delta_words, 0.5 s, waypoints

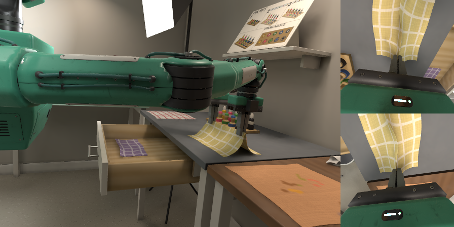R 256 164 719, 0 100 0, 94 0 35, 2. L 190 167 894, 0 100 1, -94 0 -34, 2. Base. Camera 1040, 1 17 99, 100 -8 0

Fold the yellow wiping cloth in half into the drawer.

R left 10 up 45 near 4 tipaway 0 close 2 L left 9 up 44 near 3 close 2 B500500500
